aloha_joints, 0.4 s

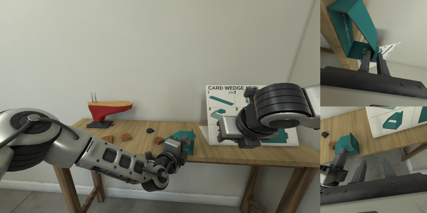R joints 139 61 -122 132 72 -76 -100, 446 -257 152, 66 -14 -74, -18 -98 3, 40. L joints 100 -1 -128 90 -19 -55 -133, 556 -153 76, 78 -63 -1, 0 -1 100, 18. Torso joints 237. Base. Camera 133 -10 373, 94 -10 -33, -10 -99 0
[1.748, -0.010, -2.240, 1.570, -0.337, -0.958, -2.316, 0.16, 2.427, 1.065, -2.137, 2.299, 1.262, -1.333, -1.744, 0.36, 0.237, 0.000, 0.000, 0.000]

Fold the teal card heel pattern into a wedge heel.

[1.800, 0.125, -2.273, 1.903, -0.358, -1.148, -2.371, 0.36, 2.429, 1.091, -2.136, 2.305, 1.260, -1.342, -1.763, 0.36, 0.237, 0.000, 0.000, 0.000]
